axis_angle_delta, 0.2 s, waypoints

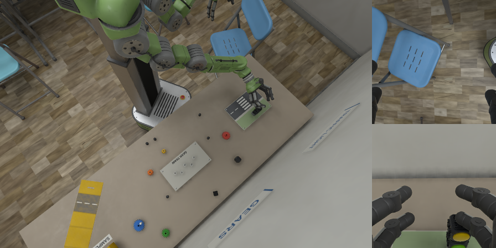R 679 3 128, 84 -44 -33, -46 -89 0, 50, tips 18 -33 146, 18 33 146, -18 34 146, -18 -33 147. L 260 428 213, 33 6 -94, -51 -83 -23, 126, tips 18 74 147, 18 -74 147, -18 -74 147, -18 74 147. Base. Camera 412 -575 1163, -9 28 -96, 93 36 2

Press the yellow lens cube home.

right position: -0.3 -0.3 -1.1; rotation: 0.53 0.76 -0.36 1.3; gripper: 5.0; thumb: 0.0 0.0 0.0; index: 0.0 0.0 0.0; middle: 0.0 -0.1 0.0; ring: 0.0 0.0 0.0
left position: 0.2 0.0 0.0; rotation: 0.73 0.68 -0.06 0.1
base: 0.0 0.0 0.0
